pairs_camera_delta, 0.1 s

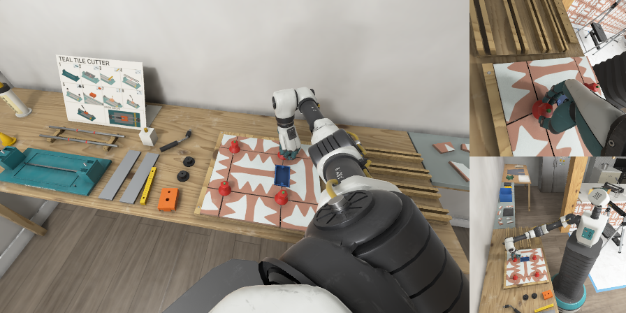R 204 -24 875, -13 44 89, 49 81 -32, 28, tips 15 25 124, 24 67 125, 6 68 125, -10 40 66, -22 39 60. Base. Head -40 50. Camera 707, 0 -64 -77

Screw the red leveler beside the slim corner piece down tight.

position x=+0 y=+0 z=+0 rotation rx=-0.1 ry=+3.0 rz=+3.7 grip=-18 thumb thumb_x=+3 thumb_y=+26 thumb_z=-9 index index_x=-1 index_y=-12 index_z=-4 middle middle_x=+0 middle_y=-11 middle_z=-4 ring ring_x=+0 ring_y=+0 ring_z=-3 little little_x=+1 little_y=+1 little_z=-3 | base forward=+0 left=+0 turn_left=+0.0
